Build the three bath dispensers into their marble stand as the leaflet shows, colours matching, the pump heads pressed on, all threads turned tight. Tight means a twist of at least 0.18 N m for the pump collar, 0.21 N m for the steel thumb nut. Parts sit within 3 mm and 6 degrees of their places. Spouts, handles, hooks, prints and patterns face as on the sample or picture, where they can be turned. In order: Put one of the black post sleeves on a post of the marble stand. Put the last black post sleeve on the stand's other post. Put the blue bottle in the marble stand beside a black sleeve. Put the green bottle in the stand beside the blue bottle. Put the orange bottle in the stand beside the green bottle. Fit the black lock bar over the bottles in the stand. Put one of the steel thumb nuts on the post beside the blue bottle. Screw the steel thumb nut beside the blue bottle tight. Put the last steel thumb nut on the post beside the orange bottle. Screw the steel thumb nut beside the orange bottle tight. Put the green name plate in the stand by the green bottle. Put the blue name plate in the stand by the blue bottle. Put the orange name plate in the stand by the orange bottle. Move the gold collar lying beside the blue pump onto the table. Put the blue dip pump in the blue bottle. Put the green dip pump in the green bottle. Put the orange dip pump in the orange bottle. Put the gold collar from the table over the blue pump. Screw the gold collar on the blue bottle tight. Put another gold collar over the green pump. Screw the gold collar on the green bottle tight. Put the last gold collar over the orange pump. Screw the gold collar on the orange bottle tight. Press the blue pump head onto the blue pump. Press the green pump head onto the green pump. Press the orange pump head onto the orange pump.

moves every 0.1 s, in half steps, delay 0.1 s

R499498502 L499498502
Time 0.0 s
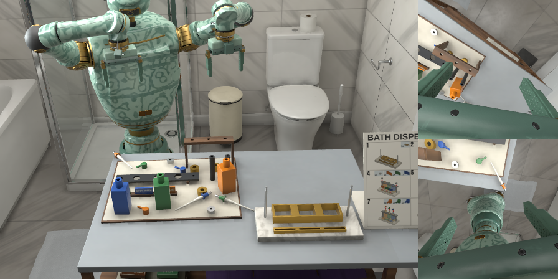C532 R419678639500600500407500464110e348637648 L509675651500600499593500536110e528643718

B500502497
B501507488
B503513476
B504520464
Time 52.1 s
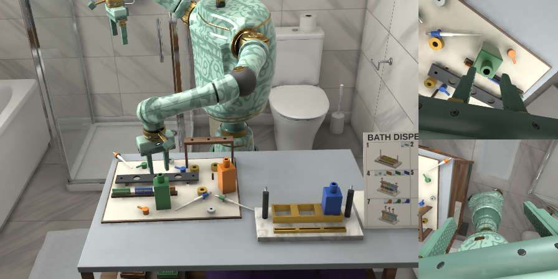C532 R407657696500600500452500588110e414613768 L453721564500600500407500463040e521654586

L502548504499502502500
L500538503
L500524503
L502512501
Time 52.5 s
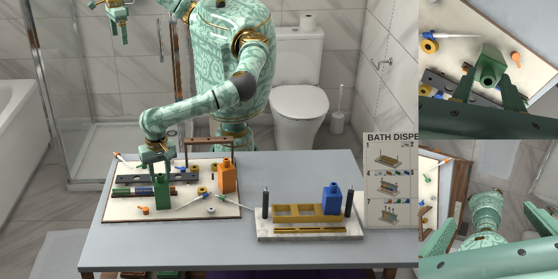C532 R407657696501600500452500588110e414614768 L453729565500600500407500464040e521658586

L500502500
L500498500
L500498500500500500476
hold
hold
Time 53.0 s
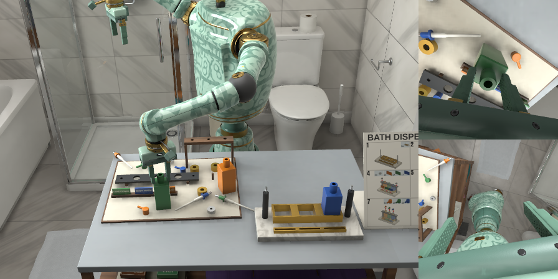C532 R407657696500600500452500588110e414613768 L453730565500600500407500464040e521659586

hold
L502496501
L502484501
L502470501500500500490
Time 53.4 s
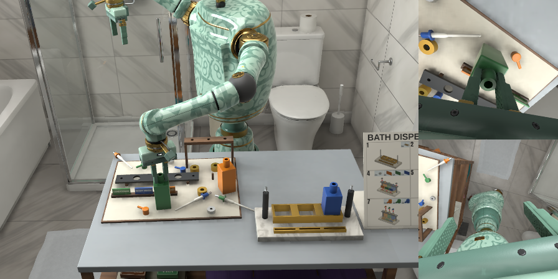C532 R407657696501600500452500588110e414613768 L453730565500600500407500464023e521659586

L500466500
L500472500
L500484500
hold
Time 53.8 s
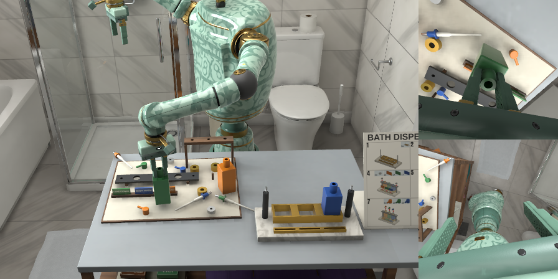C532 R407657696500600500452500588110e414613768 L453724565500600500407500464023e521657586

L502498501
hold
L502496501
L508486499500504500500
L521474498500508500500
L543464494502516501500
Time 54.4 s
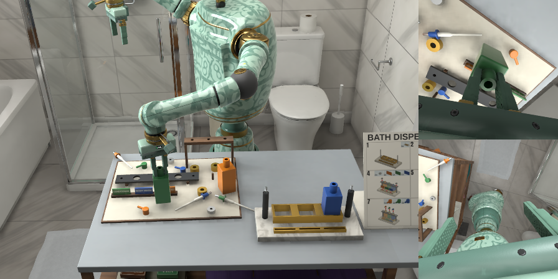C532 R407657696501600500452500588110e414613768 L454723565500600500406500465023e522656586

L564458489502526501500
L582458485500534500500
L593460483500538500500
L596460485500538500500
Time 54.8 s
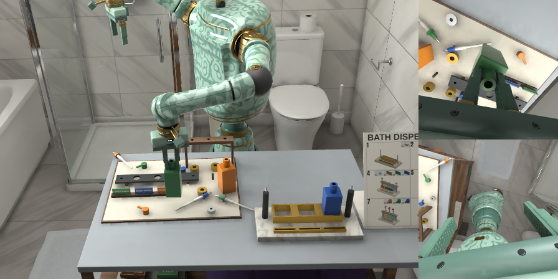C532 R407657696501600500452500588110e414613768 L466715562499600500402499482023e535653585

L598460484500538500500
L598460484501540498500
L598460484501540498500
L596462482500538500500
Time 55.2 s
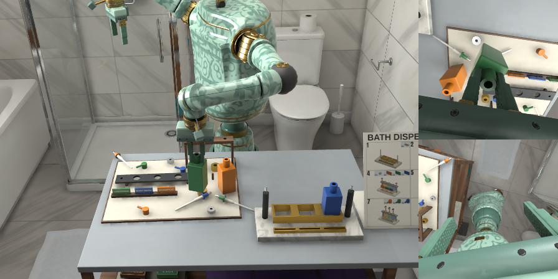C532 R407657696501600500452500588110e414614768 L487707558499600500401499511023e554653587

L599460482500538500500
L598460484498540499500
L596462482500540497500
L599460482501540498500
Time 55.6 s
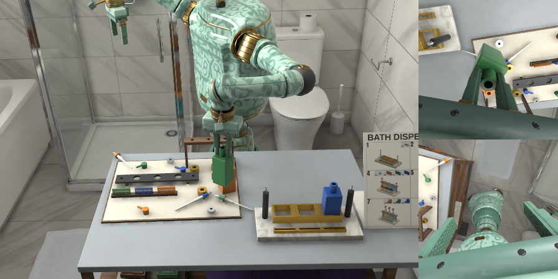C532 R407657696501600500452500588110e414614768 L507699554499600500408499538023e568657592

L599460482500538500500
L599460482500538500500
L598460484498538499500
Re500500500 L596460482500540497500e536476525
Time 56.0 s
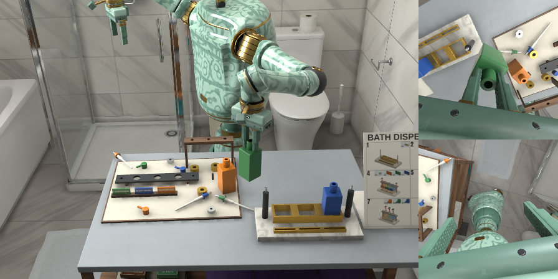C532 R407657696501600500452500588110e414614768 L528691551499600500422499563023e578661597

L599460482501540498500e535462527
L600462480500540500500e535456530
L599468482498538499500e532454530
L596490482498538499500e530456531
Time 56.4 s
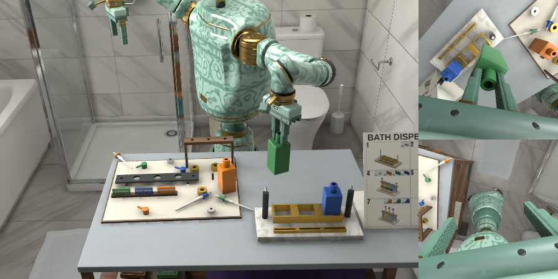C532 R407657696501600500452500588110e414614768 L548683547499600501444499583023e585654603

L586516485498536499500e526472529
L565552488500532500500
L545584492500526500500
L522600496500516500500
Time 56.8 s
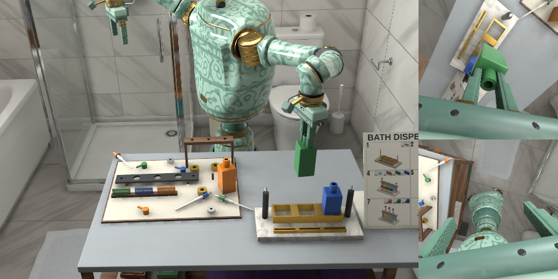C532 R407657696501600500452500588110e414614768 L566686543500600501467499594023e591649609

L507598500
L502582501e507538507
L500562503
L499544502
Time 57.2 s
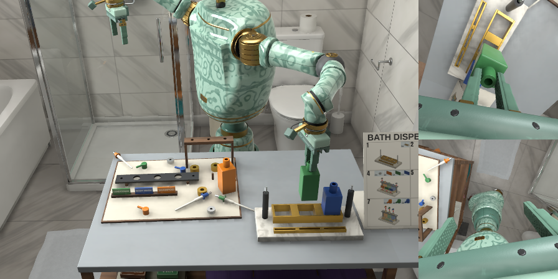C532 R407657696501600500452500588110e414614768 L569707542500600501474499597023e593656610

L500530503
L500514500
hold
hold
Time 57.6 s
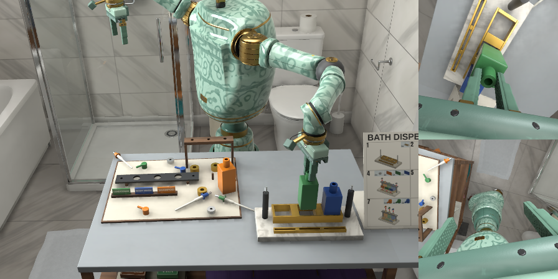C532 R407657696500600500452500588110e414614768 L569714543500600501474499597023e594659611

L500498503
hold
hold
L500502500
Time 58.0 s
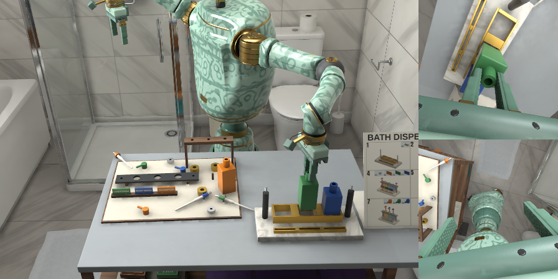C532 R407657696500600500452500588110e414614768 L569714543500600501474499597023e594659611

L500508500
L502510501497502500500
L502510501
L502510501
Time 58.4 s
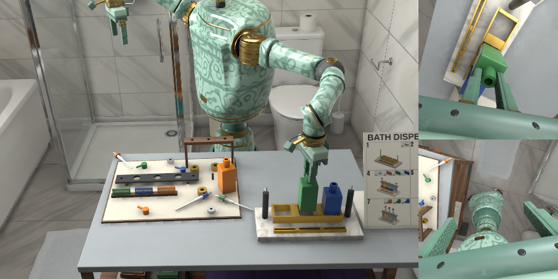C532 R407657696500600500452500588110e414614768 L569716543500600500475500597023e594660611

L500510500
L500510500500502500500
L502510501
L502510501
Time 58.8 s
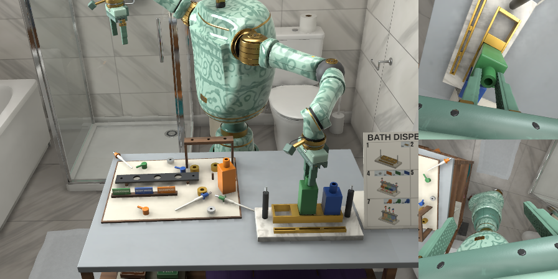C532 R407657696500600500452500588110e414614768 L569719543499600500476500597023e594660611

L502508501
L500510500
L500510500
L502510501501500498500
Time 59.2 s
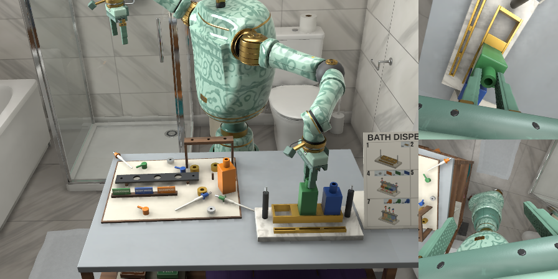C532 R407657696500600500452500588110e414614768 L569721542499600500476500597023e594661611

L502510501
L500510503
L500510503
L502510501
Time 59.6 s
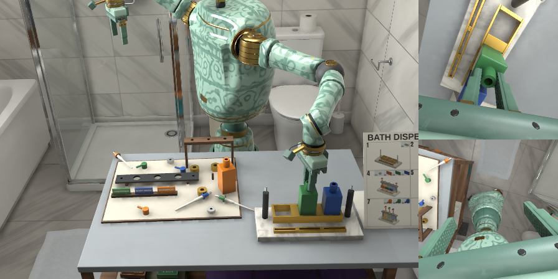C532 R407657696500600500452500588110e414614768 L569724542500600499476500597023e594662611

L502510501e498510499
L502510501
L502510501
L500498500500500500500
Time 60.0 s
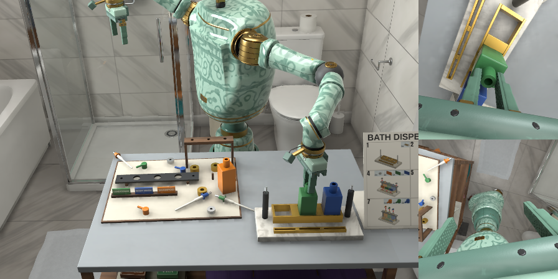C532 R407657696500600500452500588110e414614768 L569725542499600500476500597023e594663611

hold
hold
L500498503
hold
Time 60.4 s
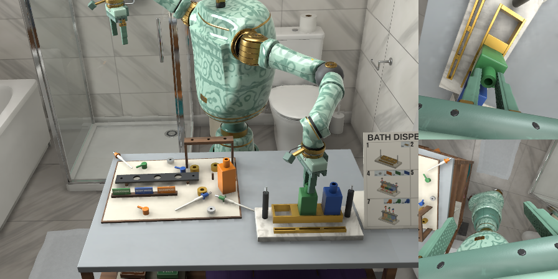C532 R407657696500600500452500588110e414614768 L569725542500600500476500597023e594663611

hold
hold
L502502501
L502506501
L502510501
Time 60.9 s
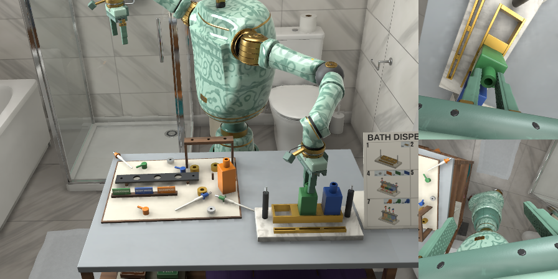C532 R407657696500600500452500588110e414614768 L569725542499600499476500597023e594663611

L500514500
L500500500
hold
hold
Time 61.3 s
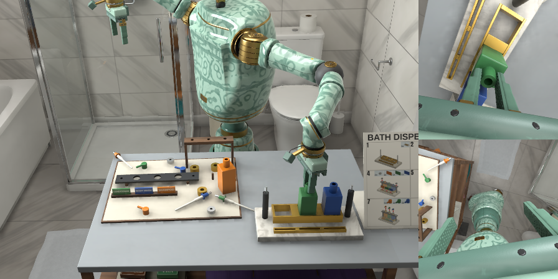C532 R407657697500600500452500588110e414614768 L569725542499600499476500597023e593663611

hold
hold
hold
hold
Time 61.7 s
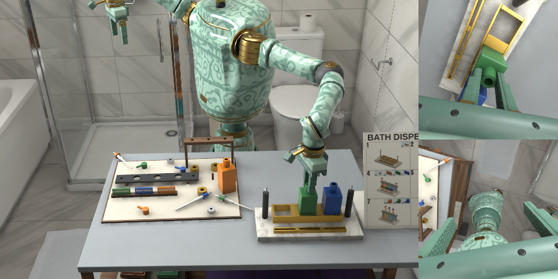C532 R407657696500600500452500588110e414614768 L569725542500600499476501597023e594663611

L500502503
hold
hold
hold
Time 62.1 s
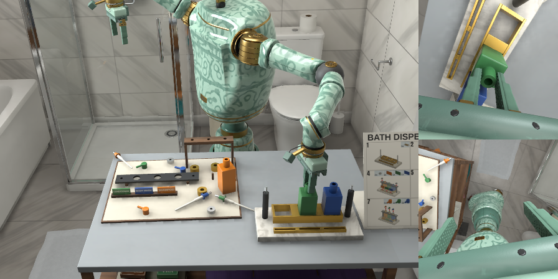C532 R407657696500600500452500588110e414614768 L569725542499600499476501597023e594663611

hold
L502504501
hold
L500502500
L499502502
L498502503
L499504504
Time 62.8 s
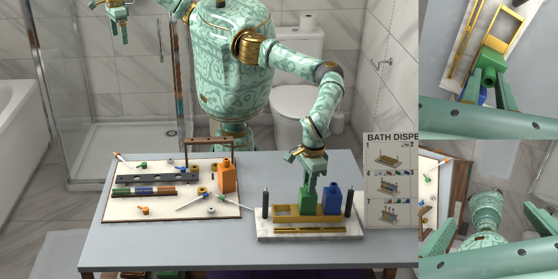C532 R407657696500600500452500588110e414614768 L569725542500600499476500597023e594663611

hold
L502502504
hold
L505504503
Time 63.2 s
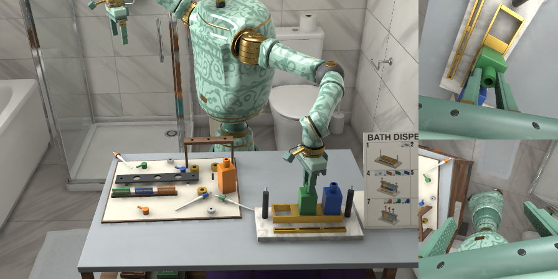C532 R407657696500600500452500588110e414614768 L569725543500600499476501597023e594663611

hold
L504502501
hold
L504504498
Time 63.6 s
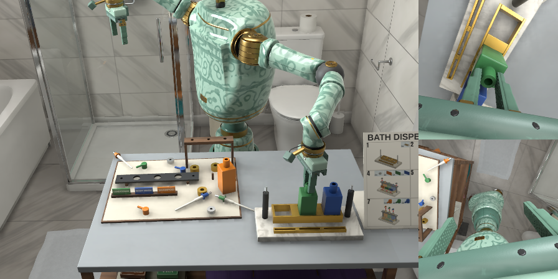C532 R407657696501600500453500588110e414614768 L569725543499600499476501597023e594663611

hold
L503502500
L501502498
L500504497
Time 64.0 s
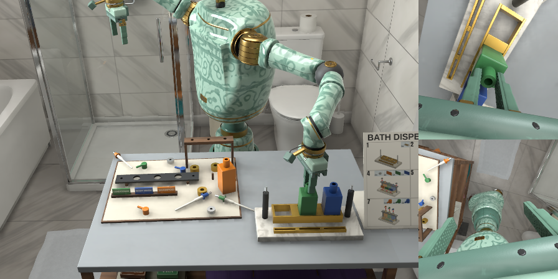C532 R407657697501600500452500588110e414614768 L569725542499600500476500597023e594663611

hold
L499504502
L497502500
hold
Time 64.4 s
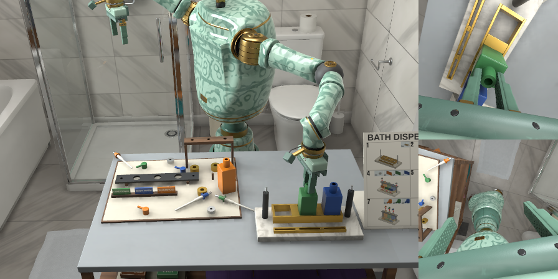C532 R407657697500600500452500588110e414614768 L569725542500600500476500597023e593663611

L496504502
L497504505
L499502504502500501500
L499502504
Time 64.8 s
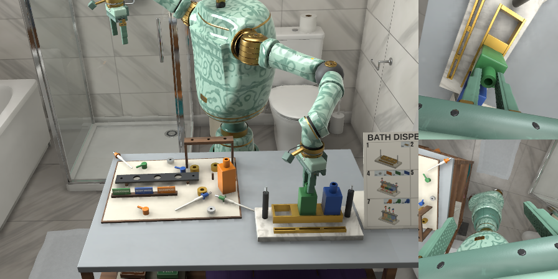C532 R407657697500600500452500588110e414614768 L569725543501600499476501597023e594662611

L500502507
L501502508
L503504507
L505502506
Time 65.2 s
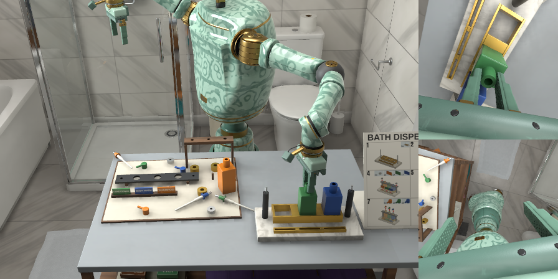C532 R407657696500600500453500588110e414614768 L569725543500600498476502597023e594662611

hold
L505504506
L507504505
L509502504
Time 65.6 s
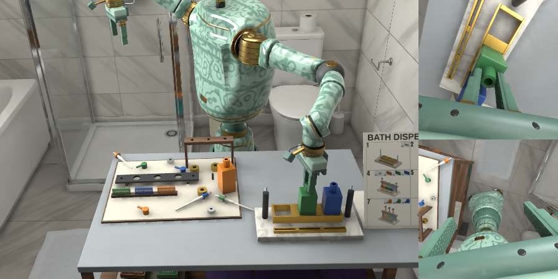C532 R407657696501600500453500588110e414614768 L569725543499600498476501597023e594662612

L508504503
L507504500
L507504500
L506504499
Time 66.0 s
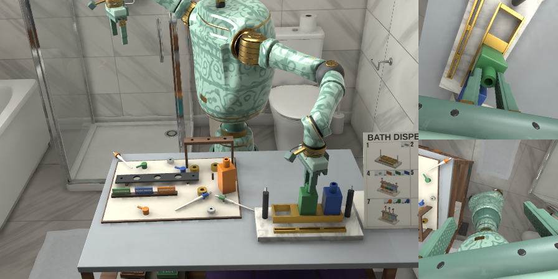C532 R407657697501600500453500588110e414614768 L570725543499600499476501597023e594662611

L505504496
L503504495
L502504494
hold
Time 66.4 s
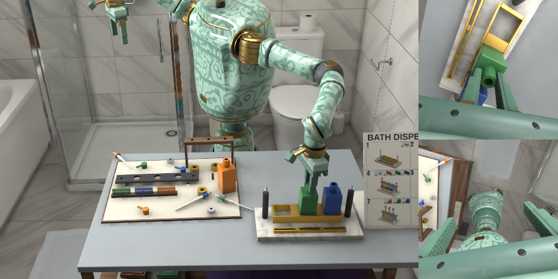C532 R407657697501600500452500588110e414614768 L570725542499600501476499597023e593662610

L501504496
L499502494
L499504494
L496504495
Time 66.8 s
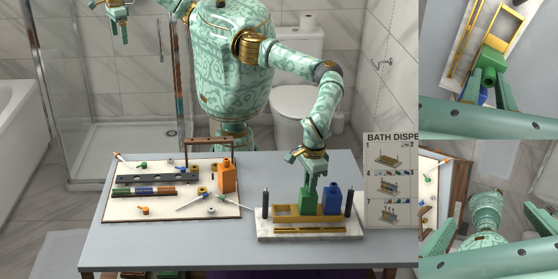C532 R407657697500600500452500588110e414614768 L570725542500600501476499597023e593662610

L495502497
L495502497
hold
L500502497
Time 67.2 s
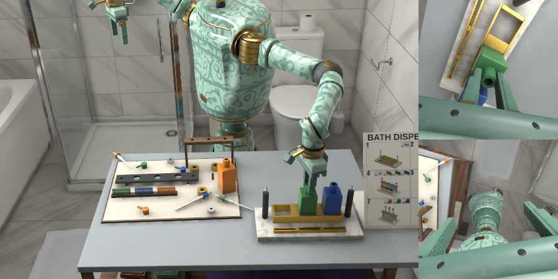C532 R407657697500600500452500588110e414614768 L569725542501600501476499597023e592662609

hold
L498502499497502500500
hold
L498502499499502502500
L496504499
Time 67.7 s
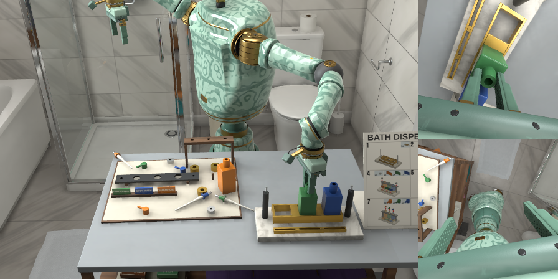C532 R407657697500600500452500588110e414614768 L569725542501600500477500597023e593662610

L493502500
L494502501
L495502504
hold
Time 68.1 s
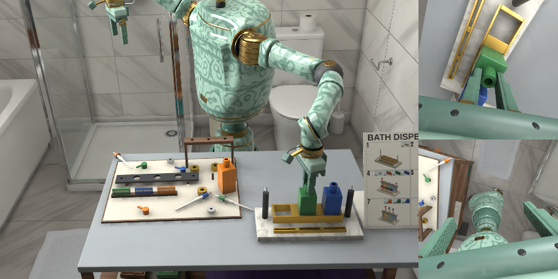C532 R407657696500600500452500588110e414614768 L569725542501600500477500597023e593662610

L497504505
L495502507
L497502508
L499504509
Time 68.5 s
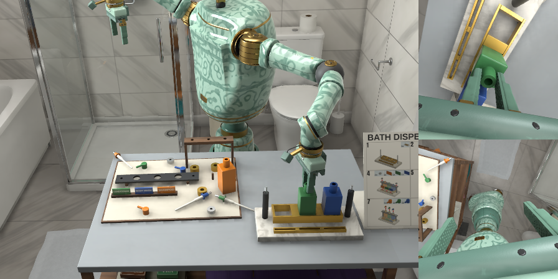C532 R407657696500600500452500588110e414614768 L568725543501600499477502597023e593662610

hold
L501502508
L500502510
L502502511
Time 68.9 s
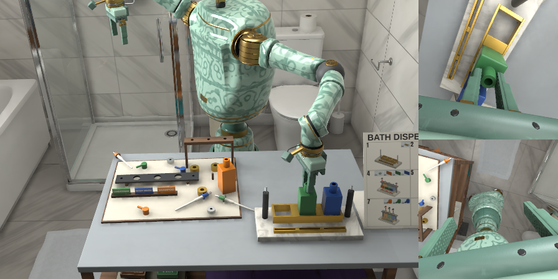C532 R407657696500600500453500588110e414614768 L569725543500600498477502597023e594662611

L505504511
L506504509
L505502506
L503504502
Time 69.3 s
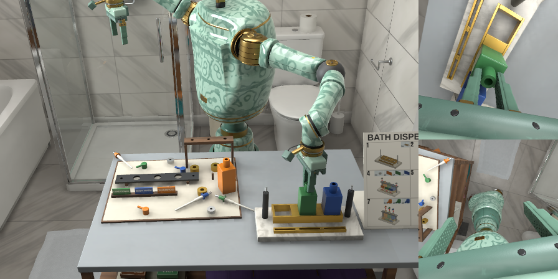C532 R407657696500600500453500588110e414614768 L569725543500600498478502597023e595662612

hold
L502504501
L502502501503500500500
L503504500503502500500
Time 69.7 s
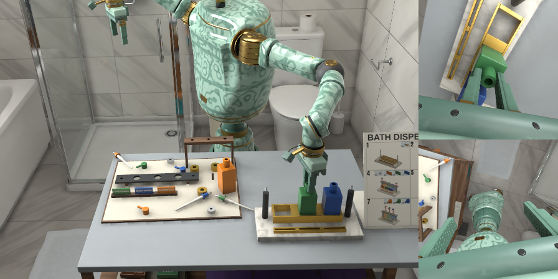C532 R407657696500600500452500588110e414614768 L569725543500600499477501597023e594662611

L501504498
L502502501
L503502502
hold
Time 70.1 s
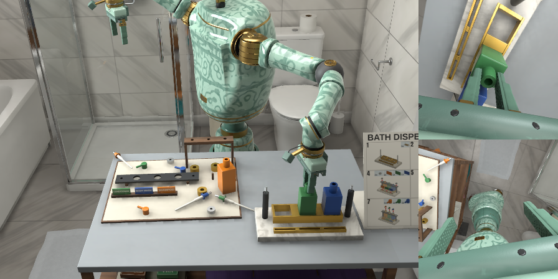C532 R407657696501600500452500588110e414614768 L569725543500600500478500598023e593661610

L504504501
hold
L502506501
L503504500
